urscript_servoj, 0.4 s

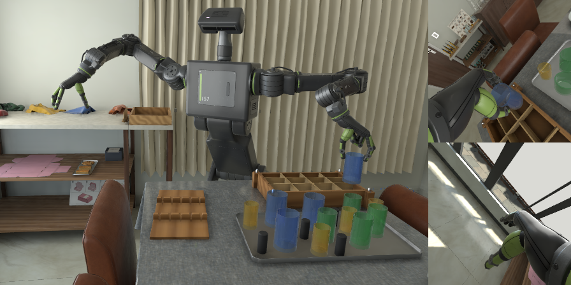R joints 31 120 -37 119 78 -55 63, 354 -524 1008, 0 0 -100, 78 -63 0, 96, tips 15 -12 123, 21 106 124, 4 106 125, -13 107 122, -28 104 102. L joints 78 110 -84 129 57 -101 118, 233 554 921, 1 1 -100, 17 -99 0, 52, tips 15 -12 124, 24 -80 125, 6 -79 125, -10 -42 56, -22 -42 51. Torso joints 374. Base. Camera 1437 520 1219, -91 -35 -24, -37 93 4
servoj([0.5415, 2.0865, -0.6454, 2.0815, 1.3531, -0.9543, 1.1026]) # right
rq_move(0) # right
set_thumb([0.015, -0.012, 0.123]) # right
set_index([0.021, 0.106, 0.124]) # right
set_middle([0.004, 0.106, 0.125]) # right
set_ring([-0.013, 0.107, 0.122]) # right
set_little([-0.028, 0.104, 0.102]) # right
servoj([1.3529, 1.9126, -1.4711, 2.2453, 0.9893, -1.7570, 2.0652]) # left
rq_move(117) # left
set_thumb([0.015, -0.012, 0.124]) # left
set_index([0.024, -0.080, 0.125]) # left
set_middle([0.006, -0.079, 0.125]) # left
set_ring([-0.010, -0.042, 0.056]) # left
set_little([-0.022, -0.042, 0.051]) # left
set_torso([0.374])
set_base([0.000, 0.000, 0.0000])

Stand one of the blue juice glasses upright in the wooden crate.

servoj([1.3338, 1.9244, -1.5052, 2.2624, 0.9806, -1.7293, 2.1042]) # left
rq_move(156) # left
set_thumb([0.016, -0.030, 0.122]) # left
set_index([0.023, -0.070, 0.124]) # left
set_middle([0.006, -0.070, 0.123]) # left
set_little([-0.021, -0.042, 0.051]) # left
